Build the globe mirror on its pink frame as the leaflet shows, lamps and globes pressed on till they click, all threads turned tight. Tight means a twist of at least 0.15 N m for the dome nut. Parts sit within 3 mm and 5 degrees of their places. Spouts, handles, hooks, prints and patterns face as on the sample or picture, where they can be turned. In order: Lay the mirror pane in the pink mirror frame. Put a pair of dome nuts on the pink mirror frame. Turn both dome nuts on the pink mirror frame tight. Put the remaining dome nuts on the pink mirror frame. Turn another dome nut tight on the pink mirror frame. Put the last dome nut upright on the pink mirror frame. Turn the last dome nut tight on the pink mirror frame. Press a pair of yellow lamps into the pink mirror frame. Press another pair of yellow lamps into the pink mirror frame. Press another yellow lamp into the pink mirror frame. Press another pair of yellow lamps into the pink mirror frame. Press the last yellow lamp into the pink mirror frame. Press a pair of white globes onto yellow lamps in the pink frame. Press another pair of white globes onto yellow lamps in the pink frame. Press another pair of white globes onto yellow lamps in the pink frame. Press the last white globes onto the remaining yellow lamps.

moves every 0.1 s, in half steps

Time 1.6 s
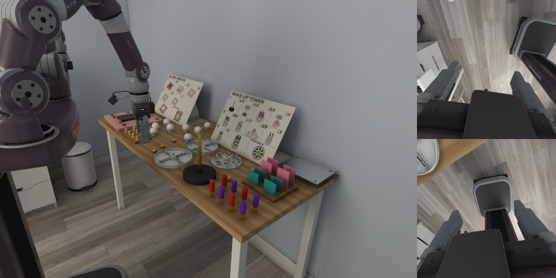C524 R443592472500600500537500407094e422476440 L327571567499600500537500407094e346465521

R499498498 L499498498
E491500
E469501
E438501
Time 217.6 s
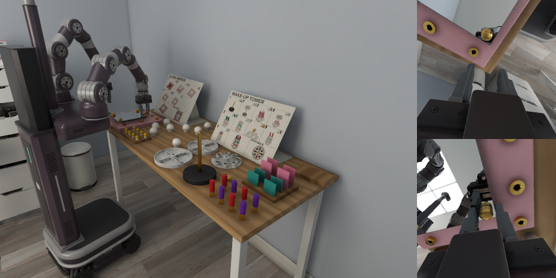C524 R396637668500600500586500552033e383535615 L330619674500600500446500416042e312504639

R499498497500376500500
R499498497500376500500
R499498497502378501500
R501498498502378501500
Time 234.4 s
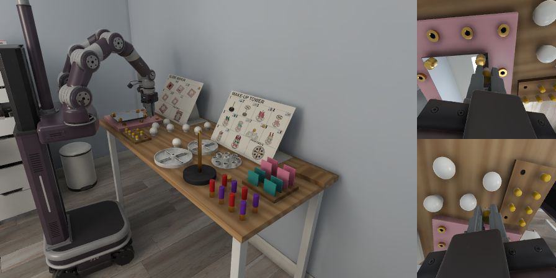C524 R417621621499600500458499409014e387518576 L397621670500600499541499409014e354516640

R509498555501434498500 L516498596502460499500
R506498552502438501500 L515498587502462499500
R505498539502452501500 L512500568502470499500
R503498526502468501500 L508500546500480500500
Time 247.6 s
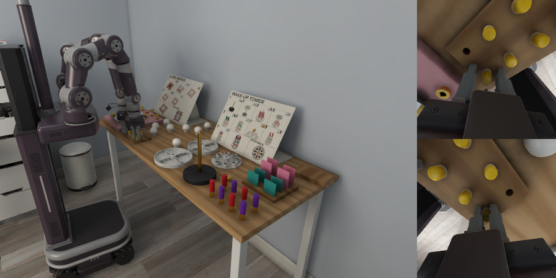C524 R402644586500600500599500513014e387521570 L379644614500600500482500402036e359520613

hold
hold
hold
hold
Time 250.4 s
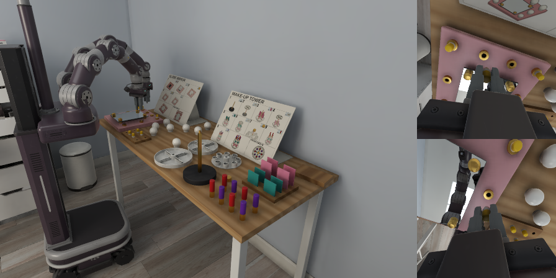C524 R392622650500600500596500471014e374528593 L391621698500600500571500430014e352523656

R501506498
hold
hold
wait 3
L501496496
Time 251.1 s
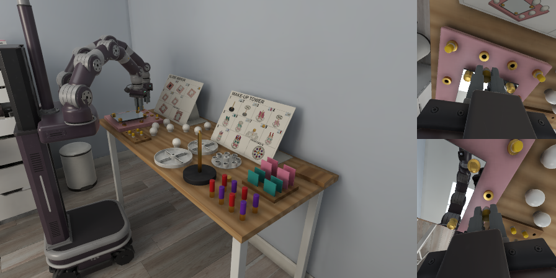C524 R393622650500600500596500471014e375528593 L391622698500600500571500430014e352524657

hold
hold
hold
R501516496 L496516499
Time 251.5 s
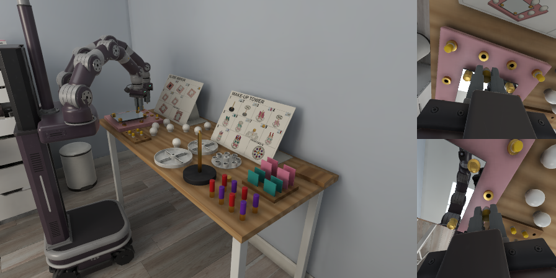C524 R393622650500600500596500471014e375528593 L392622698500600500571500430014e353524656

R504536495 L493536502
R506552495 L493552504
R505554497 L495554503
R501546496 L496544501
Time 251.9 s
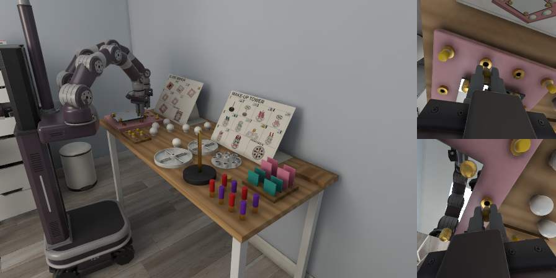C524 R394633650500600499596500470014e376534596 L390633699499600499571500430014e354529659

R499532496 L497532497
R499520498 L499522498
R499516498 L499516498
R501508498 L499508498
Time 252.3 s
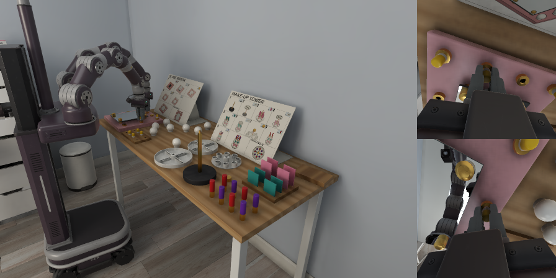C524 R394637649500600500596500470014e376537597 L390638699500600500571500430014e355533661

hold
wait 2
R499508498 L500500500
R498512499 L500506500
R498518499 L501510498
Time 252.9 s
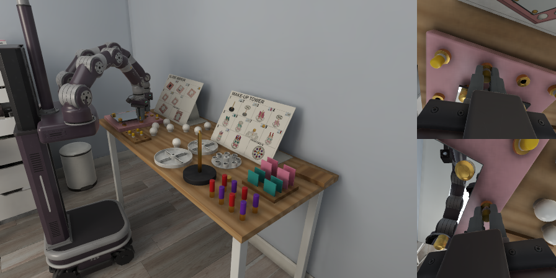C524 R394637649500600500596500470014e376537597 L390639699500600500571500430014e356534661

R500522500 L501514498
R501524498 L501518498
R501526498 L500524500
L500526500
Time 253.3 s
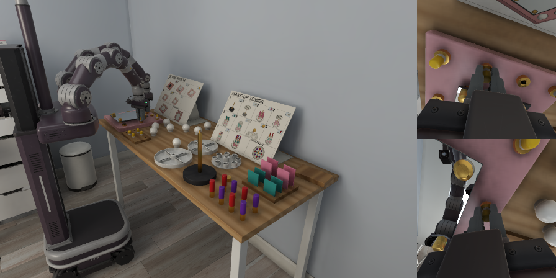C524 R394639649501600501596500471015e377538598 L390639699500600500571500430014e356535661

R498516499 L501526498
R498518499
hold
hold
R498510499 L501514498
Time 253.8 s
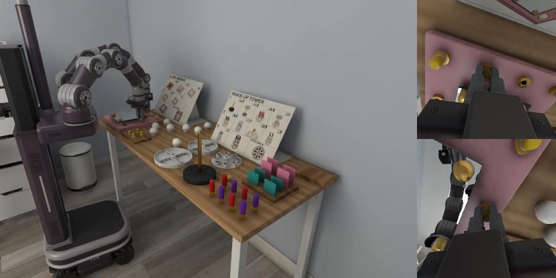C524 R394639649501600500596500471014e377539598 L390639699500600501571501430014e356535662

R498504499499500502522 L499504498498500499522
R498502499 L499502498
R498500499
hold
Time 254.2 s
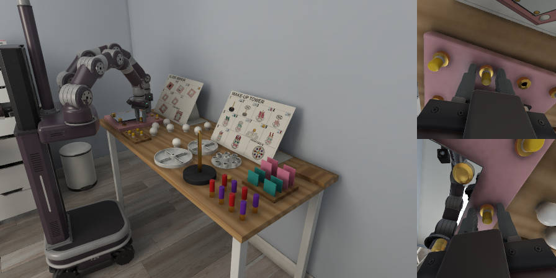C524 R394640650500600500596500471036e377539598 L390640699500600500571500430036e356534661

L499494496
hold
R501494498 L501494498
R501476498 L499474498
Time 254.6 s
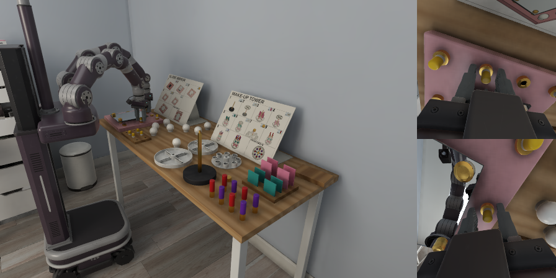C524 R394639650500600500596500471036e377538598 L390639699500600500571500430036e356534661

R502454494 L498450493
R509432477500504500500 L500430471502508501500
R519424457500510500500 L502428444500516500500
R534440433500518500500 L506450414500526500500
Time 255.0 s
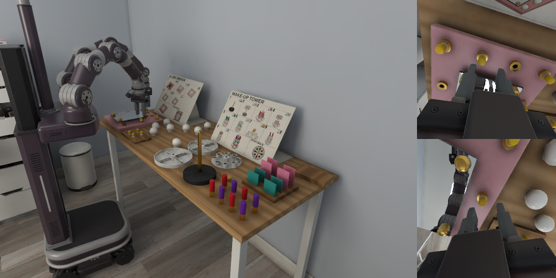C524 R396627646500600500595500467036e377528592 L391627693500600500567500426036e353524655

R543464415500526500500 L505478395500532500500
R550480404498530499500 L506496385499536502500
R551486402498530499500 L506500385499536502500
R549488404498528499500 L506500385498536499500
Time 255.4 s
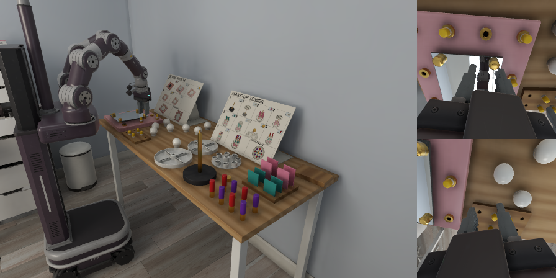C524 R405621627500600501586500450036e381518580 L392624671500600501547501412036e353516642

R549488404498528499500 L504500385498536499500
R549488402498528499500 L506498385498536499500
R551488402498528499500 L506500385498536501500
R552488400498528499500 L506500385498536501500
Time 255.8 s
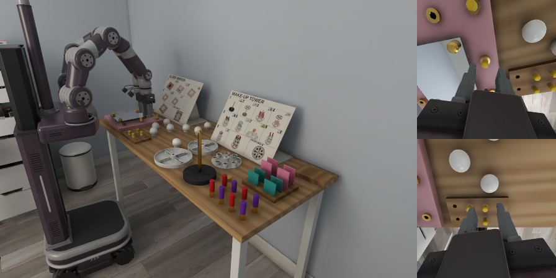C524 R415619607500600501575501433036e385512568 L394624648500600501523501403036e353513630

R551488402498528499500 L504500385500536500500
R549486402498528499500 L504500385498536499500
R548486406498528499500 L505504387498536499500
R544490413498526499500 L504522401498534501500
